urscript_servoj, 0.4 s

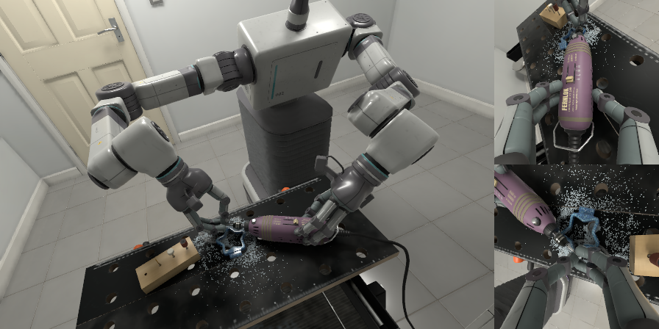R joints -28 95 57 94 -69 79 -95, 621 -440 29, 20 33 -92, 22 -93 -29, 0, tips 0 -5 145, 12 7 146, -12 4 146. L joints 98 -15 -51 56 79 -75 17, 717 -284 35, -10 -73 -68, -78 48 -40, 42, tips 0 30 145, 12 -28 146, -12 -30 147. Torso joints 47. Camera 988 -438 466, -76 17 -63, 34 93 -16
servoj([-0.4825, 1.6524, 0.9960, 1.6345, -1.2073, 1.3816, -1.6555]) # right
rq_move(255) # right
set_thumb([0.000, -0.005, 0.145]) # right
set_index([0.012, 0.007, 0.146]) # right
set_middle([-0.012, 0.004, 0.146]) # right
servoj([1.7092, -0.2602, -0.8960, 0.9715, 1.3777, -1.3134, 0.2978]) # left
rq_move(170) # left
set_thumb([0.000, 0.030, 0.145]) # left
set_index([0.012, -0.028, 0.146]) # left
set_middle([-0.012, -0.030, 0.147]) # left
set_torso([0.047])

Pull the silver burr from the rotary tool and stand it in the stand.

servoj([-0.4820, 1.6565, 0.9960, 1.6334, -1.2057, 1.3811, -1.6533]) # right
set_thumb([0.000, 0.000, 0.142]) # right
set_index([0.012, 0.003, 0.144]) # right
set_middle([-0.012, 0.000, 0.144]) # right
servoj([1.7092, -0.2600, -0.8957, 0.9716, 1.3784, -1.3142, 0.2964]) # left
rq_move(200) # left
set_thumb([0.000, 0.007, 0.137]) # left
set_index([0.012, -0.012, 0.142]) # left
set_middle([-0.012, -0.013, 0.143]) # left
